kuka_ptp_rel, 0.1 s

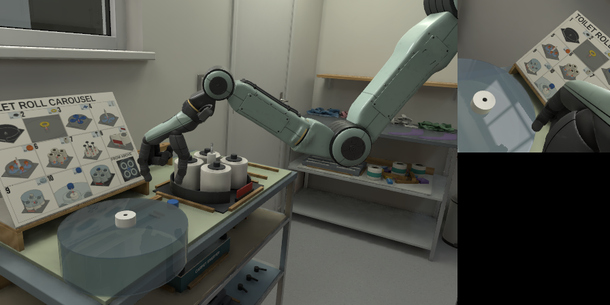R joints -38 27 93 -6 -83 9, 598 407 1045, 0 0 -100, 88 48 0, 35, tips 19 19 148, 20 94 150, 8 52 89, -13 48 80. Torso joints 773. Base. Camera 23 988 1342, 53 -80 -27, -82 -56 5

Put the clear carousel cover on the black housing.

PTP_REL {A1 -1.22, A2 1.06, A3 -2.43, A4 -1.03, A5 1.07, A6 1.67}
GRIP(35.4)
